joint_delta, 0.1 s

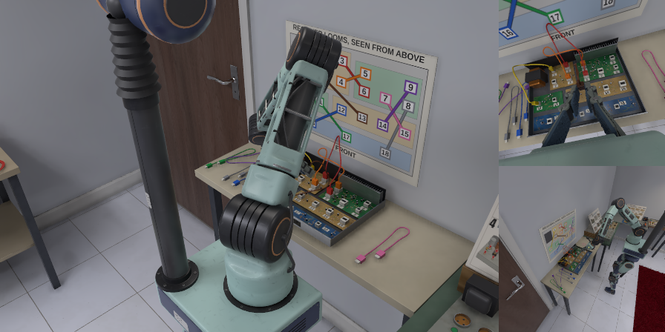R joints -17 46 37 114 -103 49 -52, 508 325 164, 63 0 -78, 1 -100 1, 15. Torso joints 444. Base. Camera -393 -520 991, 52 65 -55, 75 -66 -6

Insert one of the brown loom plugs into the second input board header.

R481559457513355544630485 B500500500
